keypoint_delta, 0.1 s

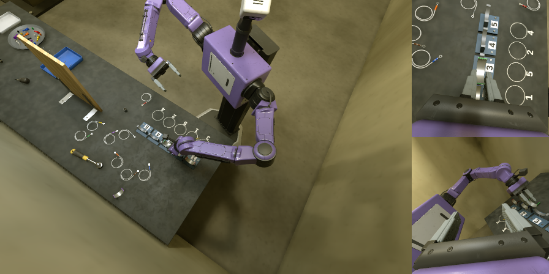R -106 822 619, 68 11 -72, -69 42 -59, 94. L -108 1031 356, -44 85 30, 57 1 82, 19. Base. Camera 1132, 7 93 37, 100 -8 0

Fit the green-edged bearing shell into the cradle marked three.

R500500500 L487517510496501492505501505 B500500500
